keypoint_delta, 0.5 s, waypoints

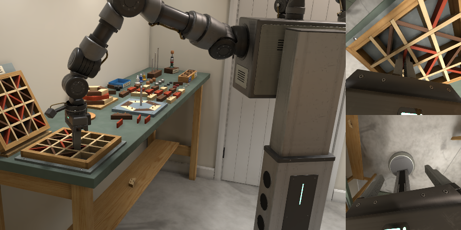R 498 202 1654, 0 100 0, 98 0 18, 110. L -295 475 1091, -1 100 -1, -48 0 88, 6. Base. Camera 505, 1 30 95, 100 -5 0

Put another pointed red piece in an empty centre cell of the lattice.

R500500500 L500500500492500513507500487 B500500500
